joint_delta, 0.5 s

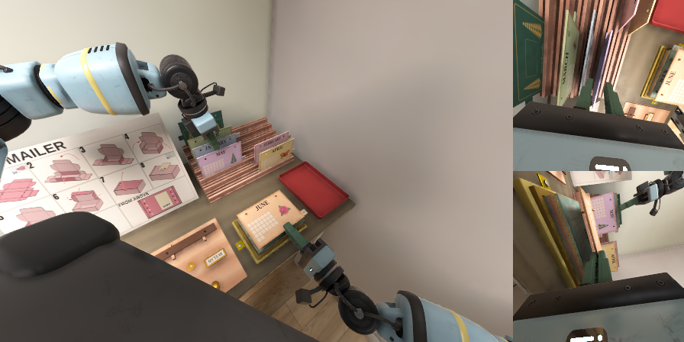R joints 82 39 -104 118 -68 -36 27, 423 25 64, 55 84 0, -1 1 100, 3. L joints 137 58 -107 102 -85 75 9, 551 317 180, 19 -9 -98, -56 -83 -3, 22. Torso joints 374. Base. Head 22 47. Camera 200 30 515, 63 25 -73, 37 -93 0

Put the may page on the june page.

R517500490510562505460498 L474501494502480475504500 B500500500 E499500
